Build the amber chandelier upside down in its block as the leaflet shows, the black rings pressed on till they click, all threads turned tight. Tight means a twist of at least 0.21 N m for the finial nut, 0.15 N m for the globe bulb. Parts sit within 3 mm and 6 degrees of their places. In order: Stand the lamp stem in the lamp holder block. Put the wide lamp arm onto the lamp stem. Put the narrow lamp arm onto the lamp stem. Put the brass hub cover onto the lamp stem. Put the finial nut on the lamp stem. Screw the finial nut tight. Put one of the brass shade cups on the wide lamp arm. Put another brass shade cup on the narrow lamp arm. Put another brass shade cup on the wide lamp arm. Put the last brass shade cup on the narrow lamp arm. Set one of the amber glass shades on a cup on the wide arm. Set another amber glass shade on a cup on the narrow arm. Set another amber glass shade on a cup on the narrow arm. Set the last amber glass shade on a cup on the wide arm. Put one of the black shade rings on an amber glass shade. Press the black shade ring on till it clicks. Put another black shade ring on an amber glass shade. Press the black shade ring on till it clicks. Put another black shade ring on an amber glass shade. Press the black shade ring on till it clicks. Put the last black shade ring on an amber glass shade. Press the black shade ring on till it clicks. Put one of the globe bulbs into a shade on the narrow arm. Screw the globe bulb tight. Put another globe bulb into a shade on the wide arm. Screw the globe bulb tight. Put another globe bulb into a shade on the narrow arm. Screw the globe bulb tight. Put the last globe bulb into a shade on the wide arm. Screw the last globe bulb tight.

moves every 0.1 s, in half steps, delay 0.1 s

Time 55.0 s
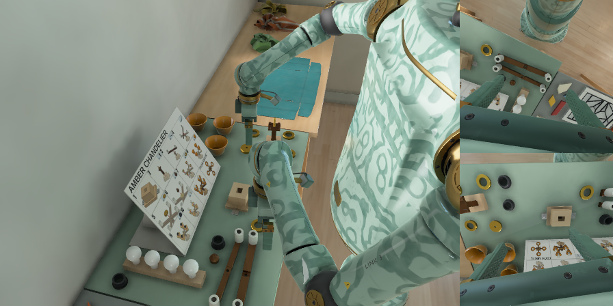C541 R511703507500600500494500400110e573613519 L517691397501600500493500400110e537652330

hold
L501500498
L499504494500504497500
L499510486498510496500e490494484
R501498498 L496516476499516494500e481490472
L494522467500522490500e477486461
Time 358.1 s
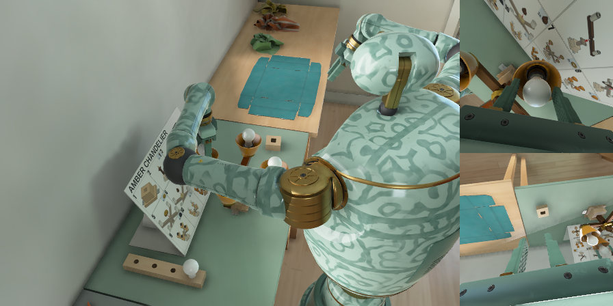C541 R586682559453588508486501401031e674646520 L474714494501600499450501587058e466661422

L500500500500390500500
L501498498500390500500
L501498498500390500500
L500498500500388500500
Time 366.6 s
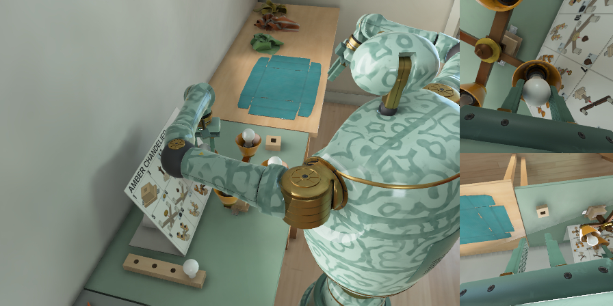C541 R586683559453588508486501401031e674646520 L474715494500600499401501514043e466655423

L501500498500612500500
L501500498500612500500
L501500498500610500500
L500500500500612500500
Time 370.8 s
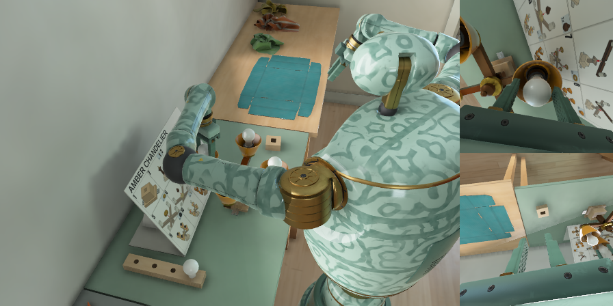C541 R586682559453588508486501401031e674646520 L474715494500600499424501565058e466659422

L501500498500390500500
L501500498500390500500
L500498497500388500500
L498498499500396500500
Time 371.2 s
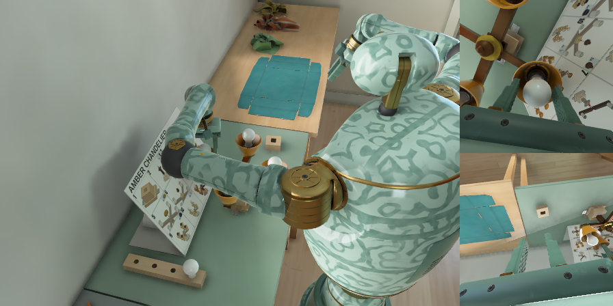C541 R586683559453588508486501401031e674646520 L474715494500600499401500488058e466655423

L500498500500424500500
L500500500500458500460
L501498498501484498460
L501498498501496498460
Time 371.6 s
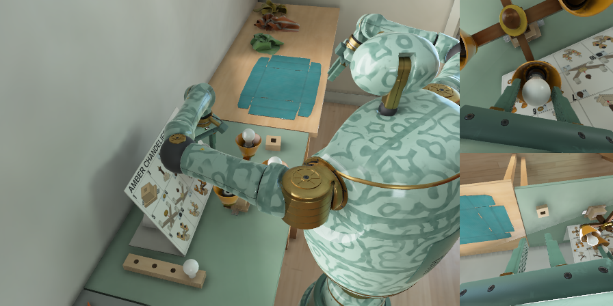C541 R586683559453588508486501401031e674646520 L474715494500600499422499437044e466652423

L501498498500500500490
L503498500500500500490
L501500498500500500490
hold
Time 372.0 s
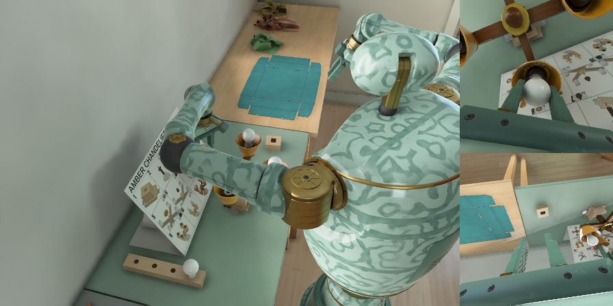C541 R586683559453588508486501401031e674646520 L474715494500600499424499435042e466652423

hold
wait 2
L500500500501546498500
L500500500501592498500
L501500498500610500500
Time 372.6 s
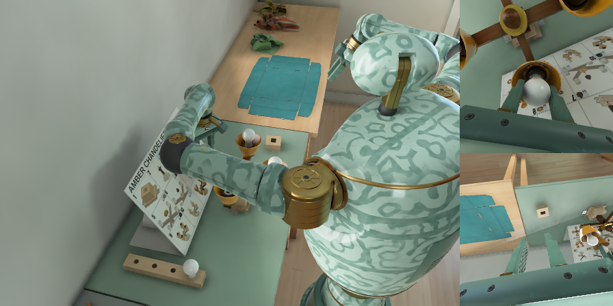C541 R586683559453588508486501401031e674646520 L474715494500600499416500445042e465652423

L503500500500610500500
L501500498500610500500
L501500498501612498500
L501500498500612497500
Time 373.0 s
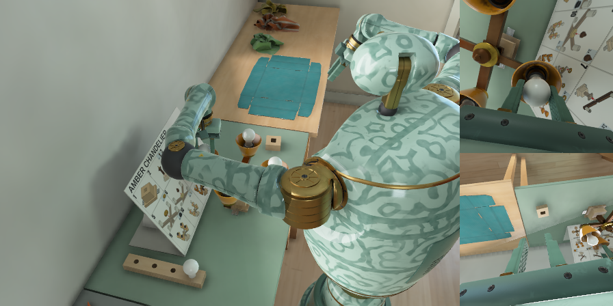C541 R586683559453588508486501401031e674646520 L474715494500600499403500523042e466657422

L501500498498610499500
L501500498498612499500
L501500498498612499500
L501500498498612499500
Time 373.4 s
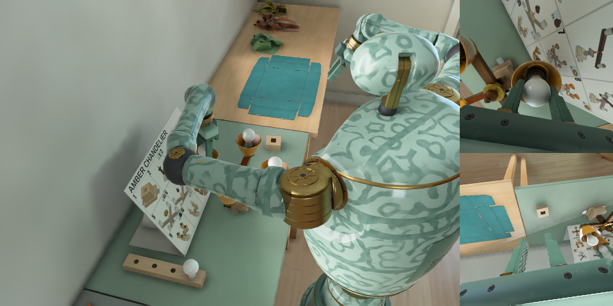C541 R586683559453588508486501401031e674646520 L474715494500600499451500587042e466662422

L501500498498612499500
L501500498498612499500
L501500498500612500500
L501500498500610500500
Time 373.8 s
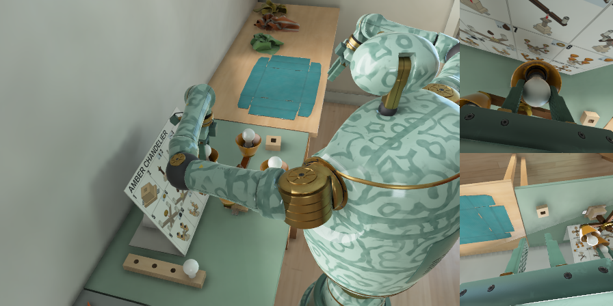C541 R586683559453588508486501401031e674646520 L474715494500600500530500595042e468666422

L501500498500610500500
L501500498498610499500
L501500498500612500500
L501500498500612500500
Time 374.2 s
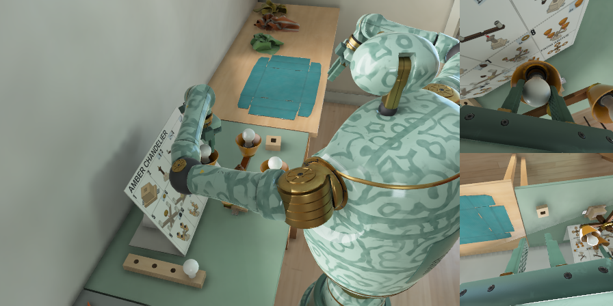C541 R586683559453588508486501401031e674646520 L474715494501600500590500544042e469670423

L501500498500606500500
L500500500500576500500
L500500500500542500500
L501500498499518502500
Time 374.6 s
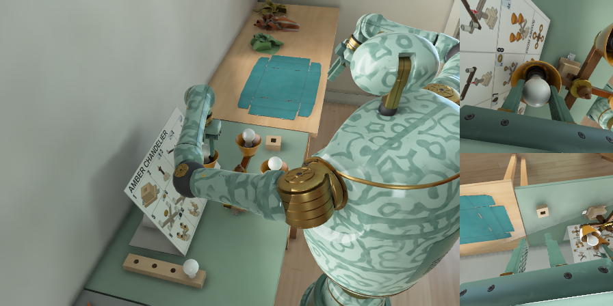C541 R586683559453588508486501401031e674646520 L474715494501600500596499474042e471673423

hold
hold
hold
L500500497500502500516
hold
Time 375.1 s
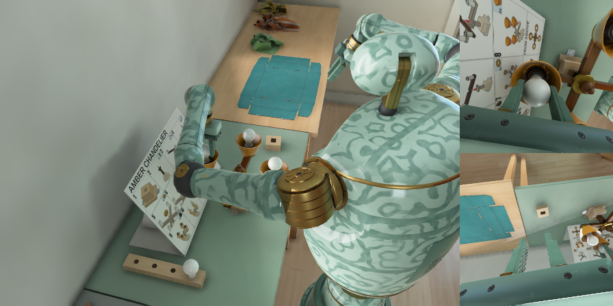C541 R586683559453588508486501401031e674646520 L474715494501600500594499467042e471674423

hold
hold
hold
hold
L500468500
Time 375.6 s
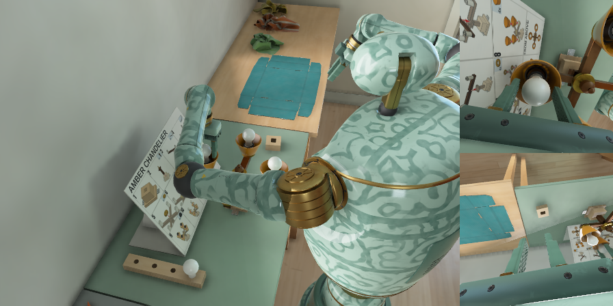C541 R586683559453588508486501401031e674646520 L474716494501600500594499466058e471674423

L501436498500498500500
L499426492500492500500
L500438482500482500500
L496460463500462500500
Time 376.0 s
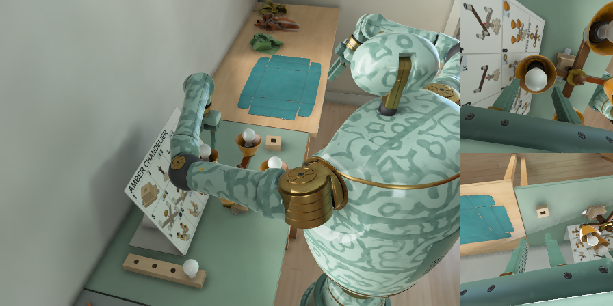C541 R586683559452588508486501401031e674646520 L474704493500600500595499470058e469667423

L493484442500440500500
L490506420498418499500
L490522407498402499503
L491534400498394499500e467500398
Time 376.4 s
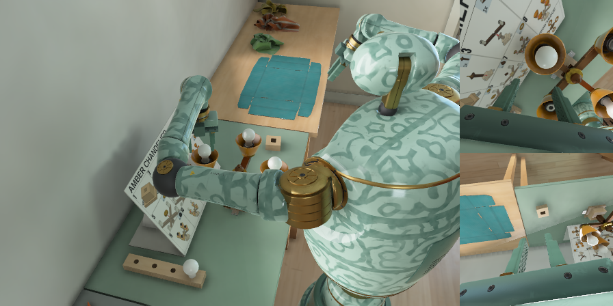C541 R586683559452588508486501401031e674646520 L472702480500600500598500518059e461661412

L491544397500392500500
L489548396500390500500
L489548396498392499500
L489548399500392497500
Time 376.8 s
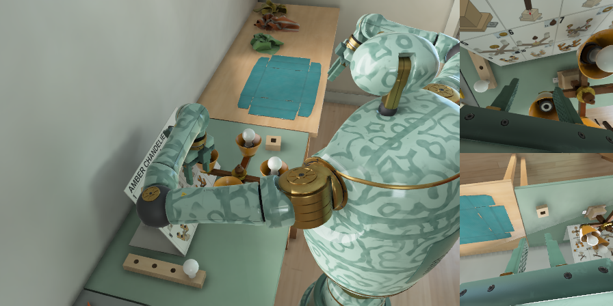C541 R586682559452588508486501401031e674646520 L470710458500600500556500583061e456661391

L491550397498392499503
L491548397498392499500
L489546399500392500500
L489546399500394500500
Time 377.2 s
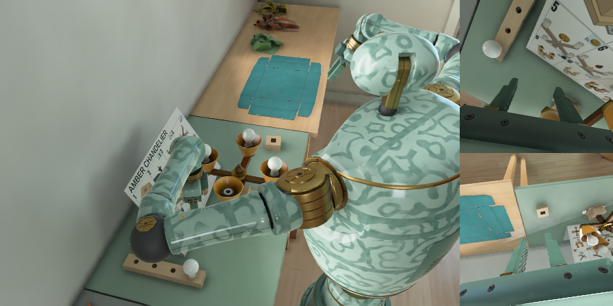C541 R586682559452588508486501401031e674646520 L468721436501600500480500598064e456660368

L488546400498394499500
L487546405498398499500
L485544411500404500500
L493540430500426500500
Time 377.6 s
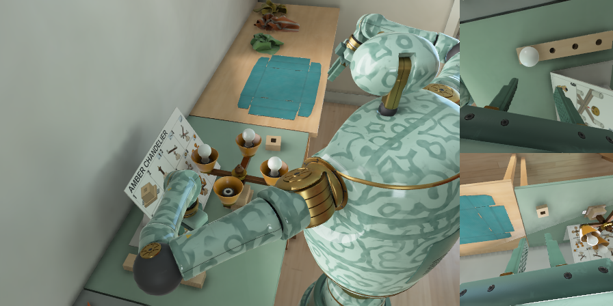C541 R586682559452588508486501401031e674646520 L466731416501600500418501557064e462656349

L499536450498452499500
L502522476498476499500
L499506492499492502500
hold
